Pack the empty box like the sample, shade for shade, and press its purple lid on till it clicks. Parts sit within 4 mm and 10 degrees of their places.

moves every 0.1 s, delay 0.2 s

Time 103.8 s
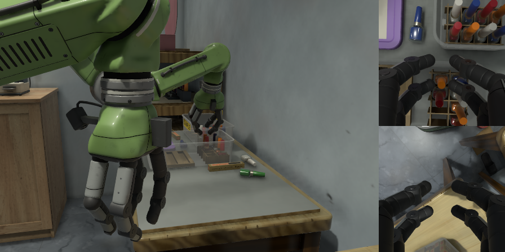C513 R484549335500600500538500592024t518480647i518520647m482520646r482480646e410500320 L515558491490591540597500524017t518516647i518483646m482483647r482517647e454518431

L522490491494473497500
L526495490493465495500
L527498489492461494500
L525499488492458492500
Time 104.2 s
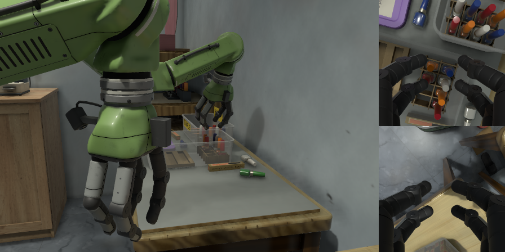C513 R484549335500600500538500592024t518480647i518520647m482520646r482480646e410500320 L522552488483594530586500551038t518527647i518473646m482474647r482526647e464512435

L524500487494457490500
L523500486496457489500
L525500485497458489500
L528503484498458489500
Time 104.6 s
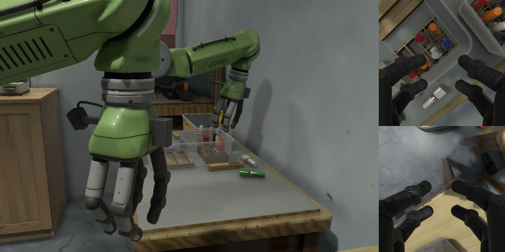C513 R484549335500600500538500592024t518480647i518520647m482520646r482480646e409500320 L534553481483598507535499594038t518527647i518473646m482473647r482527647e476499442

L529508484500460489500
L524517487501467490500
L517527490501476493500
L508528494501487496500
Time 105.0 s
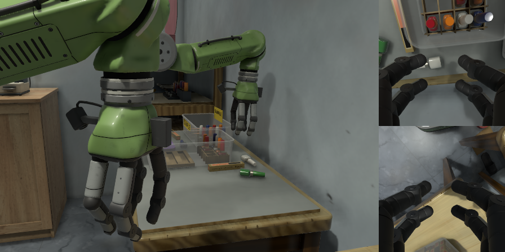C513 R484549335500600500538500592024t518480647i518520647m482520646r482480646e410500320 L546557475496600499480500598038t518527647i518473646m482473647r482527647e479497442

L502522498
L498512499
hold
hold
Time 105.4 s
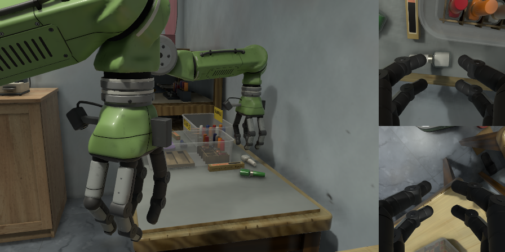C513 R484549335500600500538500592024t518480647i518520647m482520646r482480646e410500320 L548566473499600500469500595038t518527647i518473646m482473647r482527647e479499441

L499507499
L499516498501501499500
L499521498
L499519499
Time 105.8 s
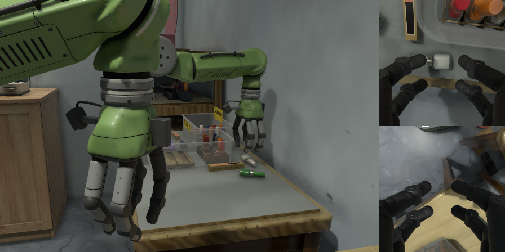C513 R484549335500600500538500592024t518480647i518520647m482520646r482480646e410500320 L548568473500600500469500595038t518527647i518473646m482473647r482527647e479499441

L499514500
L499508500
hold
L499500499
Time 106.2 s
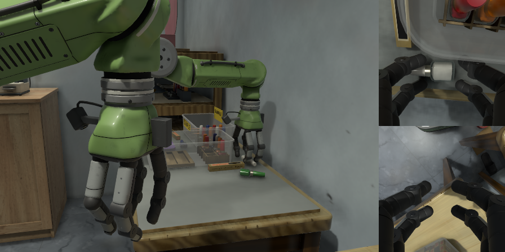C513 R484549335500600500538500592024t518480647i518520647m482520646r482480646e410500320 L548576473500600500470500595038t518527647i518473646m482473647r482527647e479500441

hold
hold
L498498499t500497500i500502500m500503500r500497500
L498498499499500500500t500491500i500508500m500509500r500492500
Lt500488500i500512500m500512500r500489500
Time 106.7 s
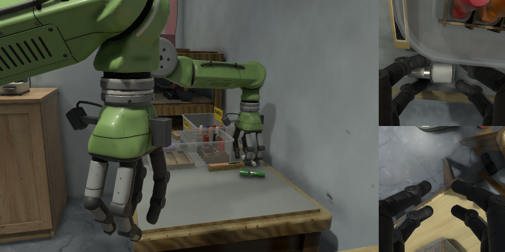C513 R484549335500600500538500592024t518480647i518520647m482520646r482480646e410500320 L548577473500600501470500595038t518527647i518473646m482473647r482527647e479500441

Lt500497499i500503499m500504499r500496499
Lt500498499i500504499m500504499r500496499
Lt500499499i500501499
L501498497
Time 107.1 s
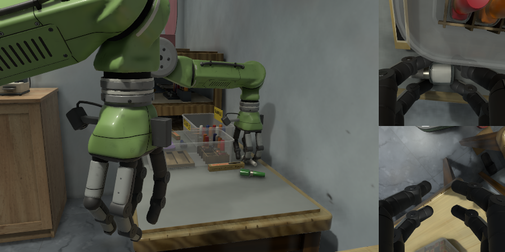C513 R484549335500600500538500592024t518480647i518520647m482520646r482480646e410500320 L548576473500600500470501595021t518518647i518481647m482481647r482519647e479500441

L504498495
L506498493
L506499493
L506499493
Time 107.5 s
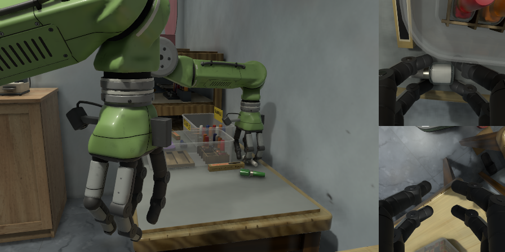C513 R484549335500600500538500592024t518480647i518520647m482520646r482480646e410500320 L549576472500600500470500595022t519519646i518481646m482481646r482519646e480499441

L505498494
L503498496
hold
hold
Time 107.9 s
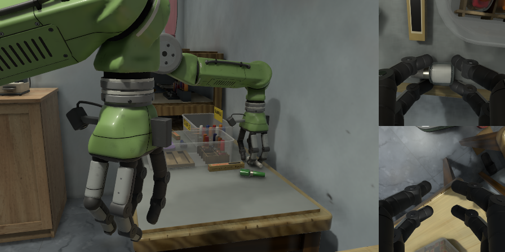C513 R484549335500600500538500592024t518480647i518520647m482520646r482480646e410500320 L552576469500600500470500595022t519519646i518481646m482481646r482519646e482497440

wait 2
Li500501500
Lm500501500r500499500
Lt500501500i500499500m500499500r500501500
Lt500502500m500498500r500502500
Lt500503500i500497500m500498500r500503500
Lt500503500i500497500m500497500r500503500
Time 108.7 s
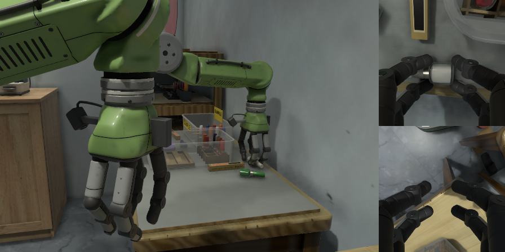C513 R484549335500600500538500592024t518480647i518520647m482520646r482480646e410500320 L552576469500600500470500595023t519520646i518480646m482480647r482520646e482497440

Lt500506500i500494500m500494500r500506500
hold
hold
Lm500498500r500502500
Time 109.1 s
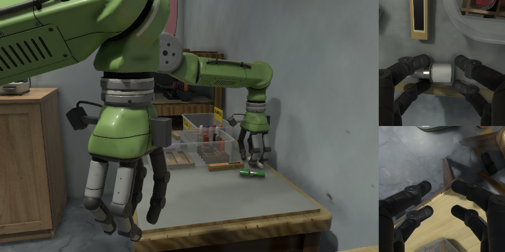C513 R484549335500600500538500592024t518480647i518520647m482520646r482480646e410500320 L552576469500600500470500595032t519524646i518476646m482476647r482524646e482497440

Lt500501500
L498496499
L498493499i500499501
L499489499
L499487499
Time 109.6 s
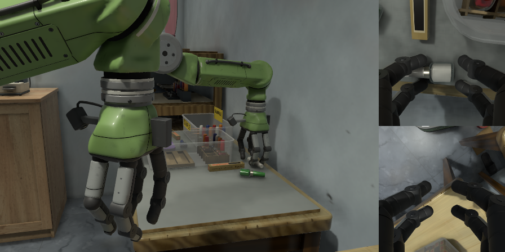C513 R484549335500600500538500592024t518480647i518520647m482520646r482480646e410500320 L552576469500600500470500595037t519527646i518474646m482473647r482526646e482497440

L499490499
hold
hold
hold
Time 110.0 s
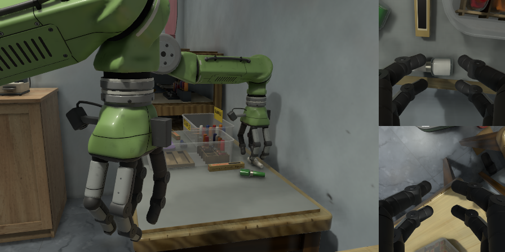C513 R484549335500600500538500592024t518480647i518520647m482520646r482480646e410500320 L552572469500600500470500595038t519527646i518473647m482473647r482526646e481498439

L498489498t500495500i500506500m500505500r500495500
L498479496500499500500
L498479491500490501500i500506500m500505500
L498486486500479502500t500499500i500503499m500502500r500499500e501501494
L499492484499469502500t500498499i500504498m500504499r500497499e502500495
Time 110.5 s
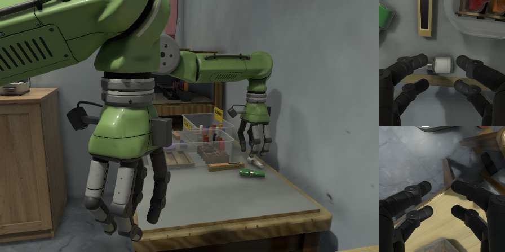C513 R484549335500600500538500592024t518480647i518520647m482520646r482480646e410500320 L552568468500600500469500595031t519524646i518476647m482476647r482524646e481498439

L500496484498463502500t500498500i500501500m500502500r500498500e504498496
L501497486497460502500i500503499m500503499r500497499e505495498
L501498488497460502500t500499500r500498500
L502498489497460502500t500499500i500500501m500499500r500500501
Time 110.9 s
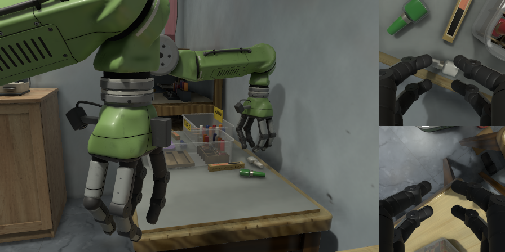C513 R484549335500600500538500592024t518480647i518520647m482520646r482480646e410500320 L552564462498600498435500576024t519521646i518480646m482480646r482521646e480498436

L502499489497460501500t500499500i500501500m500502500r500498500
L502499489497460501500t500499500i500501500
L503499489497461500500t500500501i500499500m500499500r500501500
L504500491497465500500m500498501
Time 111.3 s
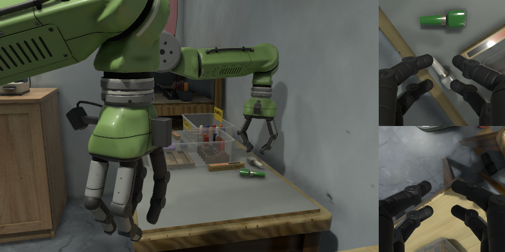C513 R484549335500600500538500592024t518480647i518520647m482520646r482480646e409500320 L553564458498600493404500528023t519520646i518481646m482481646r482520646e481497436

L505502493498472500500
L507502497499481500500
L508503500500489499500
L505502500500495499500
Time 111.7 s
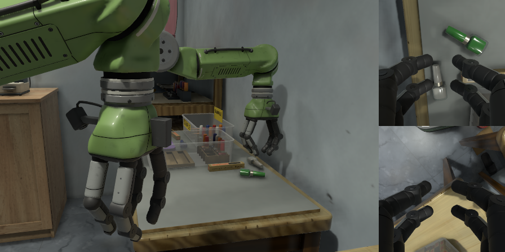C513 R484549335500600500538500592024t518480647i518520647m482520646r482480646e409500320 L555565454502599489402499478023t519520647i518481646m482480647r482520646e481496435

hold
hold
L499498500
hold
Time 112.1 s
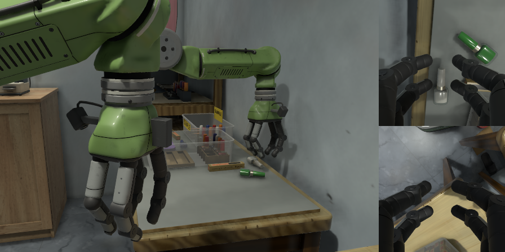C513 R484549335500600500538500592024t518480647i518520647m482520646r482480646e409500320 L557566454503599489405500468023t519520647i518480646m482480647r482520646e482495436

hold
L498505499t500498499i500502500m500502499r500498500
L499511499t500496499i500503500m500504499r500497500
L499516498i500503499r500497499
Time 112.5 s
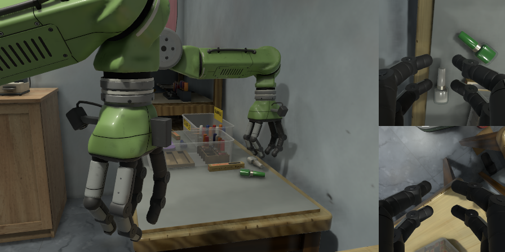C513 R484549335500600500538500592024t518480647i518520647m482520646r482480646e409500320 L557566454503599489405500468023t519520647i518480646m482480647r482520646e483495436

L499516498t500499500i500501500m500501500r500499500
L499516499t500501500
L499513499500500499500i500499501
L499508499
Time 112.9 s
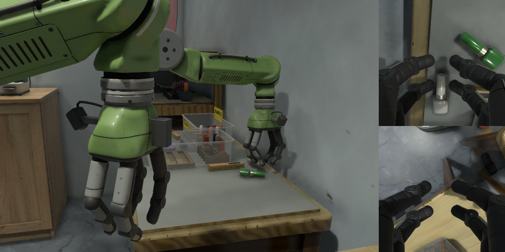C513 R484549335500600500538500592024t518480647i518520647m482520646r482480646e409500320 L557573454503599489405499469017t519517646i518483646m482483646r482518646e483495436

L498505499
hold
L499500499
hold
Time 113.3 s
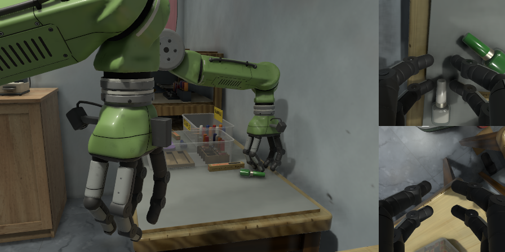C513 R484549335500600500538500592024t518480647i518520647m482520646r482480646e409500320 L557576454504599489405500469020t519518646i518482647m482483646r482518646e484495436

hold
Lt500496501i500505500m500504501r500496501
L499500500499500500500
Lt500495500i500505500m500504500
L499501499t500494500i500506500m500506500r500493500
Lt500494500i500505500m500506500r500493499
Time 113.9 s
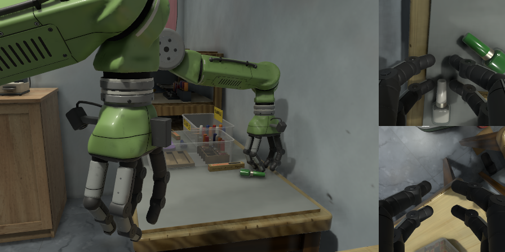C513 R484549335500600500538500592024t518480647i518520647m482520646r482480646e410500320 L557576454504599488405500469014t519515647i518485647m482484647r482518647e484495436

Lt500495500i500506500r500492499
Lt500494500i500506500m500506500r500492499
Lt500498499i500501499m500503499r500496498
Li500501499m500503498r500495498
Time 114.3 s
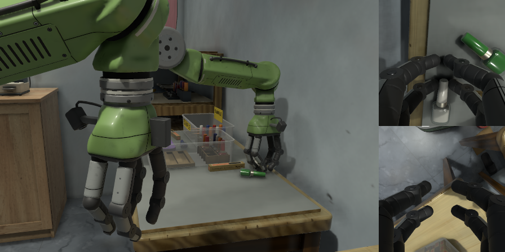C513 R484549335500600500538500592024t518480647i518520647m482520646r482480646e410500320 L557576454503599488405499468000t519508647i518491647m482490647r482516648e485494436

L499501499
L499498499
L499495500501500500500
L499492500503500500500
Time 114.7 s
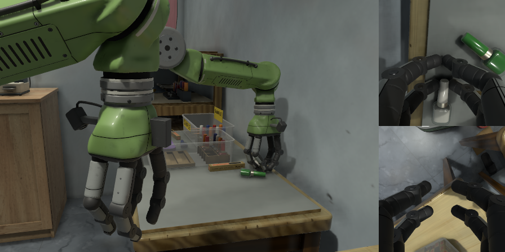C513 R484549335500600500538500592024t518480647i518520647m482520646r482480646e410500320 L557576454503599488405499469000t519507646i518492646m482490647r482516647e485495436

L499488500505500501500m500503499
L498486501509500503500
L498485502513500505500
L497487502515500506500
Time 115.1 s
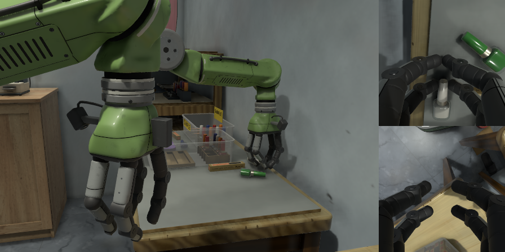C513 R484549335500600500538500592024t518480647i518520647m482520646r482480646e409500320 L557574454503600492405500468000t519507646i518492646m482490647r482515647e484495435

L497489502516500506500
L497491503514500505500
L498492503511500504500
L498495502507500503500
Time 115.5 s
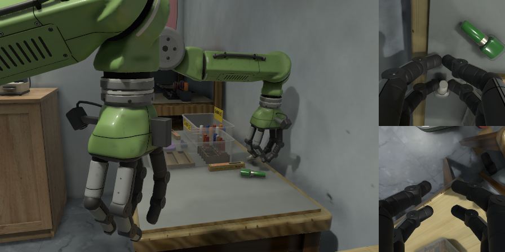C513 R484549335500600500538500592024t518480647i518520647m482520646r482480646e410500320 L557569456496599512405500468000t519507646i518492646m482490647r482515647e485495430

L498498500503500501500
hold
hold
Lt500498499i500503499m500505498r500494498
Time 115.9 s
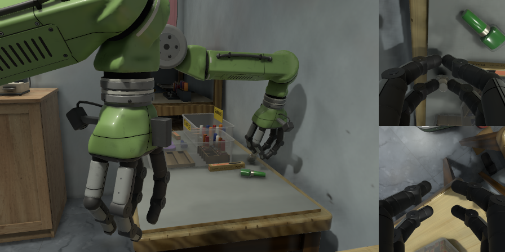C513 R484549335500600500538500592024t518480647i518520647m482520646r482480646e409500320 L556567457492597523405500468000t519507646i518492646m482490647r482515647e486494428

L499497499t500495498i500508497m500510496r500489496
L497487500t500492496i500512494m500515494r500485494e498503500
L496476501t500495498i500508497m500511496r500489496
L493464502499503500500t500498500i500503499m500506498r500494498
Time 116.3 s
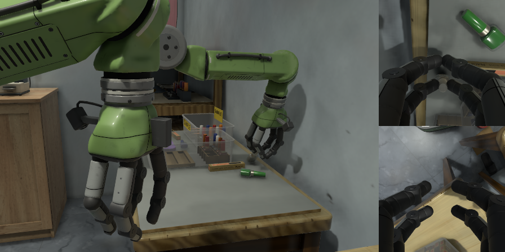C513 R484549335500600500538500592024t518480647i518520647m482520646r482480646e409500320 L556565457493597523405500468000t519506646i518494646m482490647r482514647e485495428

L492457502498507500500t500498500
L489462501496517500500t500498499
L488470501494528499500
L486478502493534500500i500503498
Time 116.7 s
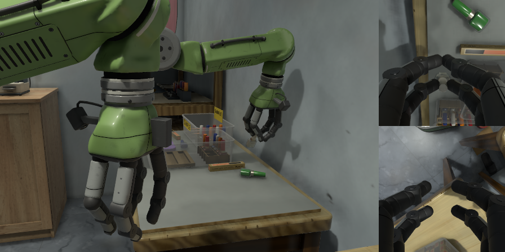C513 R484549335500600500538500592024t518480647i518520647m482520646r482480646e410500320 L553550458496598520402500480000t519506647i518493646m482490647r482514647e481495428

L485481503493536501500
L483485503493536502500
L482488504492535503500
L481491504493534504500e493501509
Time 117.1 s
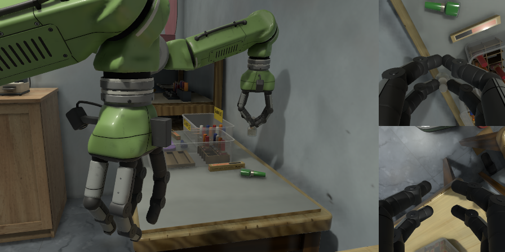C513 R484549335500600500538500592024t518480647i518520647m482520646r482480646e410500320 L548542460503599511405500530000t519506646i518493646m482490647r482514647e474498431

L481492505493535504500e495500509
L482495505494535505500e498497509
L483495506495535506500e501492508
L484497506495535507500
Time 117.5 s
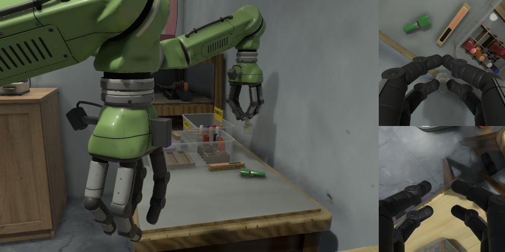C513 R484549335500600500538500592024t518480647i518520647m482520646r482480646e410501320 L541540461501600501427500568000t519506646i518493646m482490647r482514647e472498433

L484498506496535507500
L485498505497534507500
L486498505498534507500
L486497506499535507500
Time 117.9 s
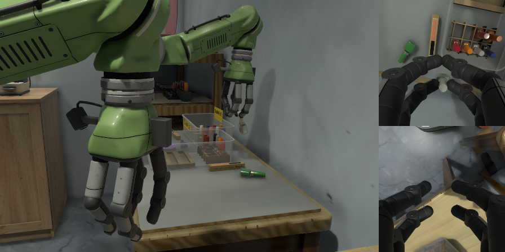C513 R484549335500600500538500592024t518480647i518520647m482520646r482480646e410500320 L534539465489599497475500597000t519506646i518493646m482490647r482514647e472495436

L486498505501535508500
L487498505502535508500
L487498504502535508500
L487498504503535507500
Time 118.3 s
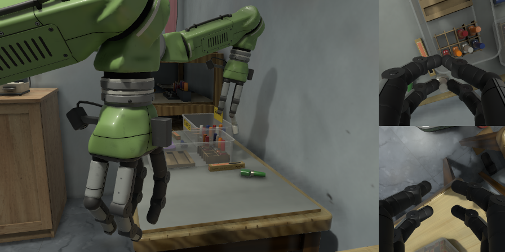C513 R484549335500600500538500592024t518480647i518520647m482520646r482480646e410500320 L529539467480598504519500598000t519506646i518493646m482490647r482514647e472493436

L487499503504535507500
L487500503505535506500
L486502503505535506500
L486507502506535505500
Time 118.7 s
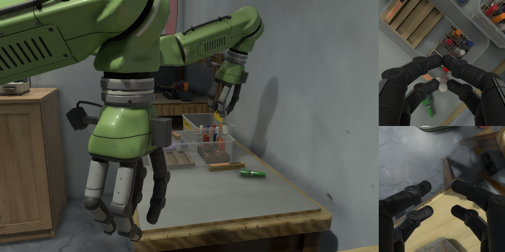C513 R484549335500600500538500592024t518480647i518520647m482520646r482480646e410500320 L524538470476595520564499577000t519506646i518493646m482490647r482514647e469495432

L487511502506534504500
L489517501505527503500
L493521500504520502500
L496523500503511501500
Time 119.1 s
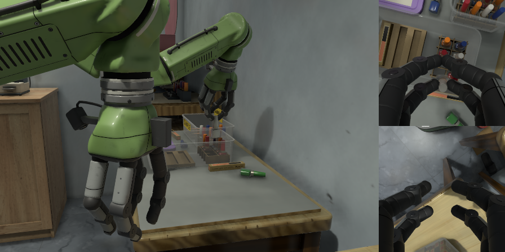C513 R484549335500600500538500592024t518480647i518520647m482520646r482480646e410500320 L519542472485591538593499538000t519506646i518493646m482490647r482514647e461510427

L498520500
L499512499
hold
hold
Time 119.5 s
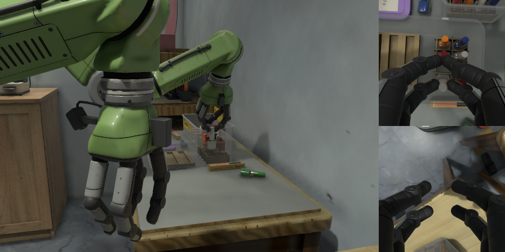C513 R484549335500600500538500592024t518480647i518520647m482520646r482480646e410500320 L518551472489590543597500525000t519506646i518493646m482490647r482514647e455518424

hold
hold
L499502500499500500500
L500505501498499500500
L500507501499499499500
